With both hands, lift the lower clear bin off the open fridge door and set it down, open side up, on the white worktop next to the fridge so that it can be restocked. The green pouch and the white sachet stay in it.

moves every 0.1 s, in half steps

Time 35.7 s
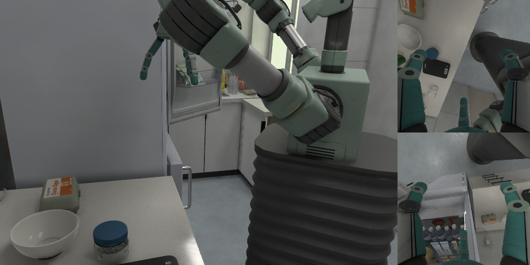C518 R511513540500600500459500409142t500418647i571541647m429541647e569482570 L487529454500600500541500591142t500582647i571459647m429459647e500496390

R504498501t500501500i499500500m501500500 L504498501t500499500i499501500m501501500
R504500512502498501500t500505500i496498500m504498500 L503502499506502499500t500491500i492505500m508505500
R504502527503494502500 L501510498512508496500t500488500i490506500m510506500
R505506554504488505500t500504500i496498500m504498500 L499520497523512494500t500489500i491505500m509505500
R504510577506482506500t500503500i497498500m503498500 L499528497533518491500t500498501i496502501m504502501
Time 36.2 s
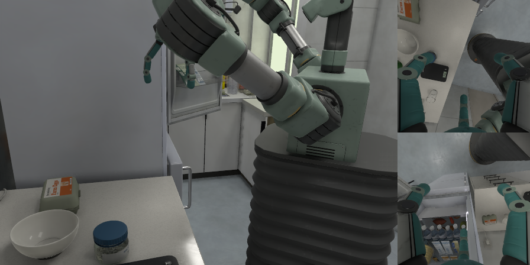C518 R512514545498600501462501407136t500424647i566538647m434538647e571482571 L487532454502600508545492589123t500569647i560465647m439465647e499499387

R506514595507478507500t500503500i497498500m503498500 L500534500541520489500t500489502i484509503m516509503
R506514605509476508500t500503500i497498500m503498500 L502536501542522487500t500501500i499501500m501501500
R508514607509474508500t500503500i497498500m503498500 L502538504544522488500t500501498
R508514607509474508500t500503500i497498500m503498500 L506538506544520488500t500500499i498501499m502501499
R509516605509474508500t500503500i497498500m503498500 L507538512546518490500t500487501i483510500m517510500
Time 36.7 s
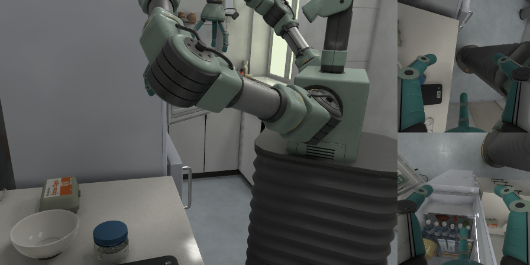C518 R512517567492600506479504402124t500429647i561535647m439535647e578486581 L487540455514592537556462574112t500567647i554469648m446469648e496516375

R511516606509476508500t500503500i497498500m503498500 L509538516546518490500t500500499i503498499m497498499
R511516606509476508500t500503500i497498500m503498500 L510538521546518490500t500504499
R511516606509476508500t500503500i497498500m503498500 L512538525546518490500
R511516606511474509500t500503500i497498500m503498500 L515538532547516491500
R512518604512474508500t500503500i497498500m503498500 L515536539547514491500
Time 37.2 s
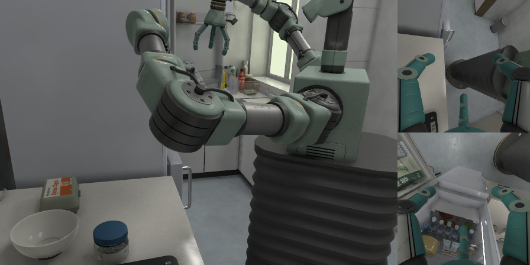C518 R513521589485598510497510401114t500434647i556532647m444532647e586491589 L489548461526574562560438550119t500568647i559466647m441466647e497532367

R514518605512474508500t500503500i497498500m503498500 L517536547547512491500
R515518604512476508500t500503500i497498500m503498500 L517536554547510491500
R515518604511474509500t500503500i497498500m503498500 L520536564547510491500
R515520604511474509500t500503500i497498500m503498500 L520536574549508492500e491552506
R516522605512474508500t500503500i496498500m503498500 L523536588549506492500
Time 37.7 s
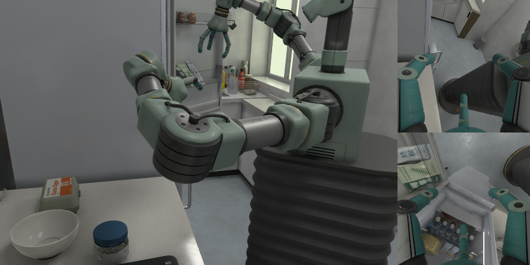C518 R515525611476596514515518403105t500439647i552530647m448530647e593497596 L492555474536548580559422521120t500568647i559466647m441466647e498544364

R516524605512474508500t500503500m504498500 L523536602549502492500
R518524603512474508500t500503500i496498500 L524536615549498492500
R516524602512472508500t500503500i496498500m504498500 L525534625548496493500
R517526600513472509500t500503500i496498500m504498500 L525530632545492494500
R518528599513472509500t500503500i496498500m504498500 L524528637541490493500e455586600
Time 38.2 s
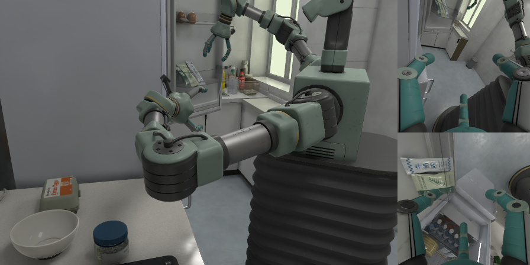C518 R518531633468593516532527409093t500443647i547527647m453527647e597504601 L497561499537517592554416494120t500568647i559466647m441466647e490559375

R518532599514472512500t500503500i496498500m504498500 L522524640537488496500
R518534599515470510500t500504500i496498500m504498500 L520522639532486495500
R516538595517470511500i496498500m504498500 L516518641528484497500
R515542592517468511500t500503500i496498500m504498500 L512516640525482495500
R512548583517470511500t500504500i496497500m504497500 L508514640521480497500
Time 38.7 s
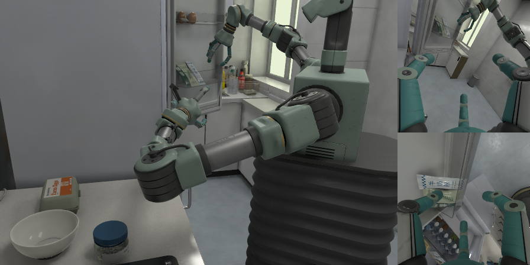C518 R520539653458589517549539422082t500448647i541524647m459524647e600512606 L500565529527495596553417481120t500568647i559466647m441466647e483574400

R508552575515470510500t500504500i496497500m504497500 L503512639517478497500
R500558560513474509500t500505500i496497500m504497500 L499508639514476497500
R497562544510480507500t500505500i495498500m505498500 L491504639509474497500
R494560527507488504500t500505500i495498500m505498500 L483500638505472496500
R494556513505494503500t500505500i495498500m505498500 L474496636501472498500e502464641
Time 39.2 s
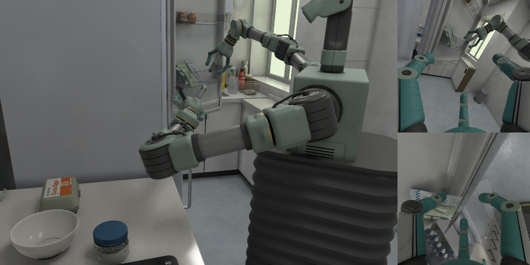C518 R520552665451585517558547433067t500455647i535520647m465520647e599521609 L498567559511487599553417483120t500568647i559466647m441466647e480576428

R494546506t500505500i495497500m505497500 L466492634497470498500e509454638
R497538501t500505500i495497500m505497500 L458490631492468497500
R498524499t500506500i495497500m505497500 L452486629489466495500
Rt500506500i495497500m505497500 L446482627487466494500
R501502496t500506500i495497500m505497500 L441478624484464494500
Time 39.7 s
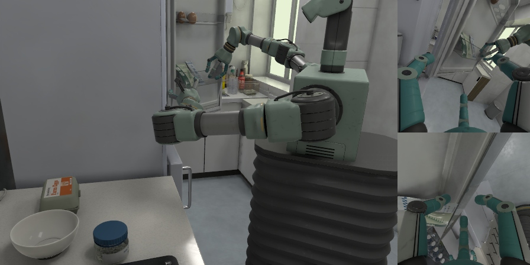C518 R519559666450585517558548434050t500464647i527516647m472516647e600526610 L488566587489492599552415499120t500568647i559466647m441466647e484565456

Rt500506500i495497500m505497500 L437476624481462492500
Rt500506500i495497500m505497500 L440472611481462492500
Rt500506500i495497500m505497500 L448472593483466493500
Rt500506500i495497500m505497500 L464474560489474495500
Rt500506500i495497500m505497500 L478480529492484497500
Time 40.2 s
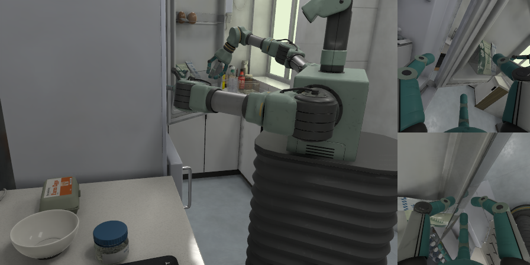C518 R519559666450585517558548434033t500474647i520512647m480512647e600526610 L477563608467504594546414520120t500568647i559466647m441466647e496549481

Rt500506500i495497500m505497500
Rt500506500i495497500m505497500
Rt500506500i495497500m505497500
Rt500506500i495497500m505497500
Rt500506499i495497499m505497499
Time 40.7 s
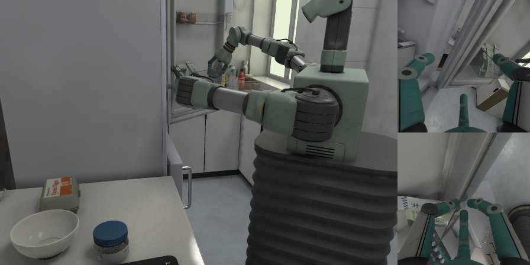C518 R518559666450585517558548434016t500483647i513508647m487508647e600526610 L476562608465506593545414522120t500568647i559466647m441466647e498546483

Rt500506499i494496499m506497499
R504496493t500505500m505497500 L503494495
R506494492t500499500i496497500m504497500 L504492493
Rt500499500i496497500m505497500
Ri496497500m505496499
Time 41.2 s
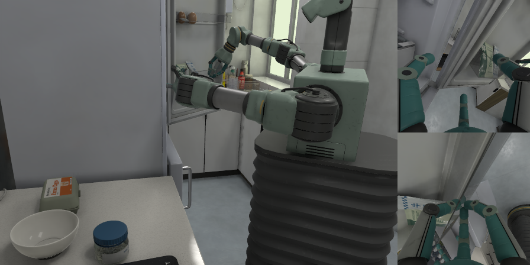C518 R519558666450585517558548434006t500484647i507504647m493505648e601526610 L476561608465506593545414522120t500568647i559466647m441466647e498546483

Rt500504498i497498498m503498498
Rt500514493i485492489m514491489
Rt500523487i475486479m524485479
R502494494t500526484i472483474m529483474
R506494484500504500500i473484475m528483475
R509494472502508501500
R513494451502518501500i473484476
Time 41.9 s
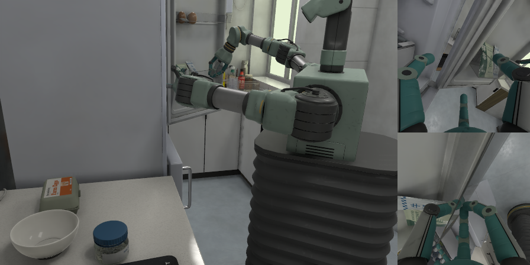C518 R519559665451585517557547433001t500486646i505503645m495503645e602525610 L476562608465506593545414522120t500568647i559466647m441466647e498545483

R518494433502526501500 L503496492
R518494418501532503500
R516494412501534503500
R511494411502534504500 L502496494
R507494413502536501500
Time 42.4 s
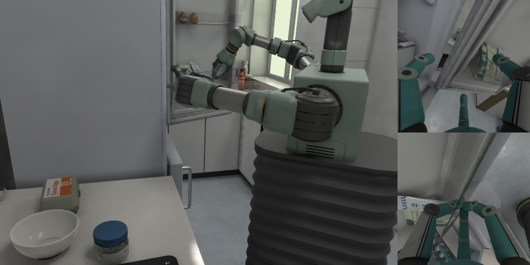C518 R522559652455585526544547423001t500486646i505503645m495503645e613527611 L477561608465506593545414522120t500568647i559466647m441466647e498546483

R503494413502536501500 L501496498
R500494413502536501500 L501496503
R496494413502534501500 L497496508
R491494412502534501500 L497496515
R488494420502532501500e462470492 L493496522
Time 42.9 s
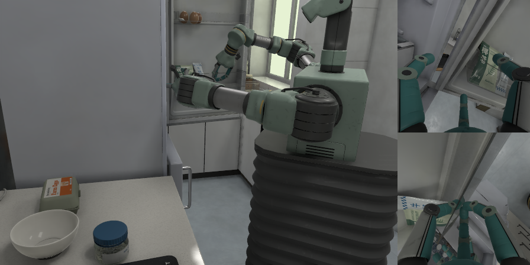C518 R522559633464585537521547414001t500486646i505503645m495503645e613524611 L476561610465506593545414522120t500568647i559466647m441466647e499546484

R487494429502530501500 L493496529
R487494443503524502500 L489494527
R491494456502518501500 L494494523
R494494469502512501500 L497494512
hold
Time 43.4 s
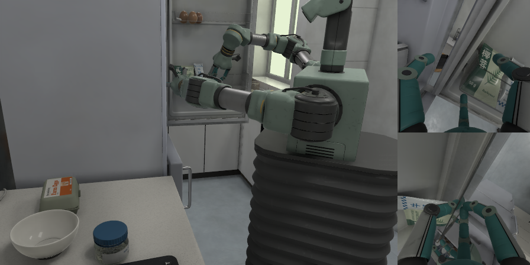C518 R520559623470585543507546412001t500486646i505503645m495504645e606519609 L474561616465506594545414522120t500568647i559466647m441466647e506547491

L502496497
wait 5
R501492496 L503494492
R501490496
L501494491
hold
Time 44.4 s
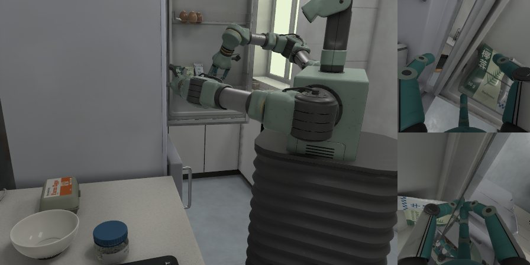C518 R520559622471586543506546411001t500486646i505503645m495504645e605519609 L474561616465506593545414522120t500568647i559466647m441466647e506548491

hold
hold
hold
Lt500485500i502499501m510506500
Lt500480501i507496499m516509502
Lt500483500i508495498m516509501
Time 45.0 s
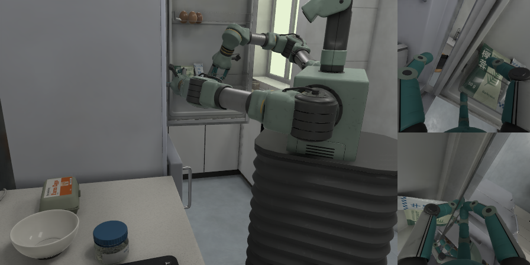C518 R520558622471586543506546411001t500486646i505503645m495504645e605519609 L473561616465506593545414522105t500552647i563464647m452472648e506547491

Lt500488499i508495498m515508500
Li506496499m512507499
Li505497499m516509498
Li505497499m515510498
Lt500495499i505497499
Lt500492498i505497498
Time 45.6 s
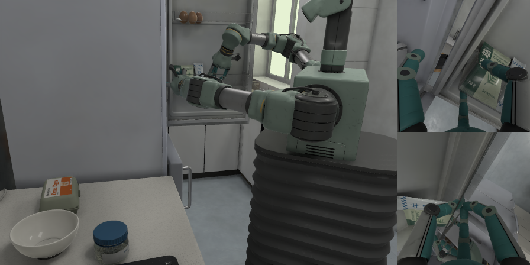C518 R520558622471586543506546411001t500486646i505503645m495504645e605518609 L474562616465506593545413522104t500546646i574457644m459475648e506548491

Lt500489498i505497498
Lt500488498
Lt500487498
hold
hold
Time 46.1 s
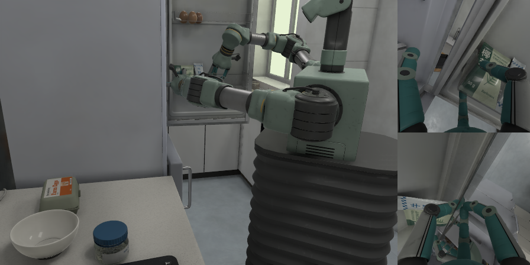C518 R520558622471586543506546411001t500486646i505503645m495504645e605519609 L474561616465506593545413523105t500542646i579454642m459474648e506547491

R502492497511500502500 L502494494509500504500
R502490494515500503500 L503492495514500504500
R502482494517500504500 L503488495514498504500
R502472494 L503480492
R501462496 L503472492
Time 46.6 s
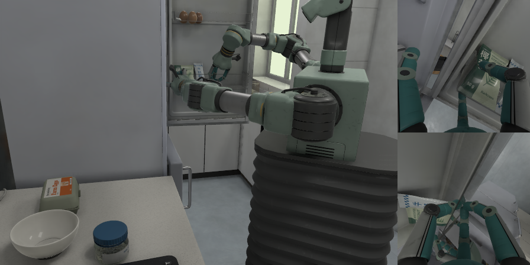C518 R520558622470583547506551414002t500486646i505504645m495504646e606518609 L474561617465502594545413519105t500541646i579454642m459472647e506551491

R503460495 L503464492506500502500
R501468496
R502474494
L502486494
R503484495
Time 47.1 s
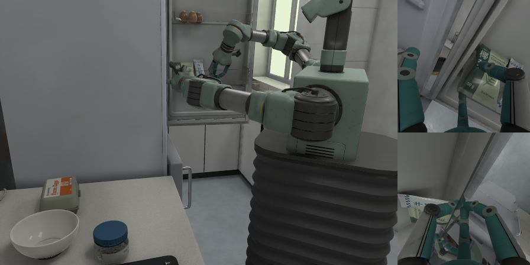C518 R520553622470583547506551414001t500486646i505504645m496504645e605516608 L474557617465502594545413518105t500540646i579454642m458472647e506548491

hold
hold
R503474495 L503472492
R503458495 L503454492
R503446495 L503440492
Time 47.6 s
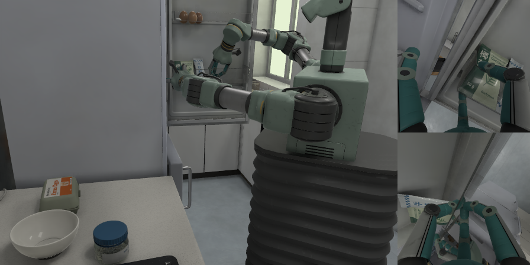C518 R520551622470583547506551414001t500487646i505504645m496504645e605515607 L474555617465501594545413518105t500539645i579454642m458472647e506546491

R502444494 L503442492
R503448492 L501448491
R502450489 L502452487
R507458476 L505460474
R509468458 L507470457
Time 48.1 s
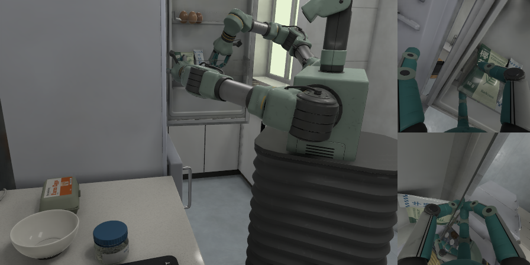C518 R520541621469582548505552415001t500487646i505504645m496504645e605510605 L474545616465500594546413517104t500539645i579454642m458473648e505539490

R511478440503502499500 L510480439
R511484426 L510486425
R513492412 L513494412
R517498406501498498500 L517502403
R527512405499494497500 L525516394502502501500
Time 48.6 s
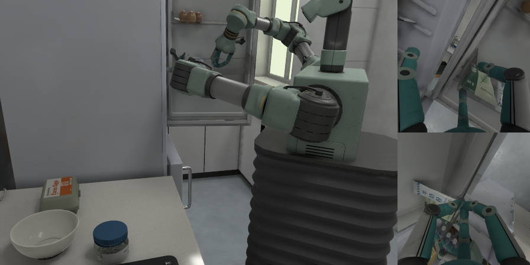C518 R522539607470582549505552415001t500487646i505503645m496504645e603506603 L476543602464499593546413517103t500538645i579454642m458473648e494534476

R535522408495488497500 L533526390502504501500
R544532409493484493500 L543538382503508499500
R550540411491478492500 L551546378503510499500
R552546415491474489500e513516509 L557554372504510498500
R553550417489470488500 L560558371506510499500
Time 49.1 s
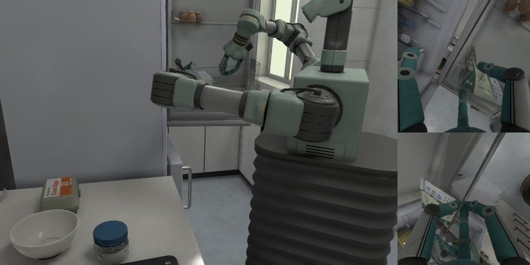C518 R530546588468585541518548414000t500488646i505503645m495504645e605508604 L485550578469497595547412513103t500538645i579454642m459473648e482541456

R552552422490468486500 L560562374506510499500
R550552425488466485500 L559562376506510499500
R543554428490464486500 L556564376506510499500
R537554426488464485500 L553564374505510496500
R527556424491464484500t500522486 L548566371505508496500
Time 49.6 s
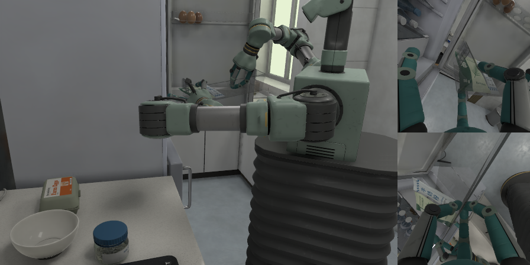C518 R538557573467591526543539418000t500489645i505503645m495504645e606512606 L497564554475494597547412507103t500538645i579454642m461472648e477556437

R520554420491464484500 L543564368505508496500
R506554415493464486500 L534562364507506497500
R497554411492464487500 L524560360
R483554407492464487500e414508488 L515560359506502499500
R475552404491464489500e404508479 L511558358504500498500
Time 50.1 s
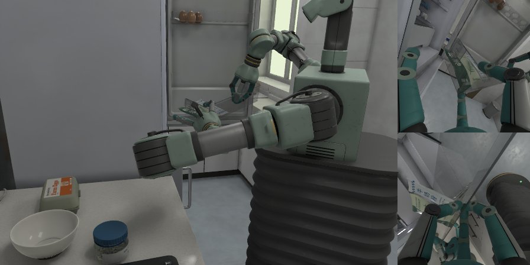C518 R539569555471595513566529431000t500489645i505503645m495503645e595515606 L504577527478492597546411503103t500539645i579454642m462471648e480571412

R467552401492466490500e392508471 L505556356504496498500
R464552399494466491500e384516465 L502554357504496498500
R459552396494466494500e377520457 L499552355504494501500e569510344
R456550393494466494500e378526449 L496550355503492499500e576496346
R452548391493468496500e379528440 L496546355502490501500e582484353
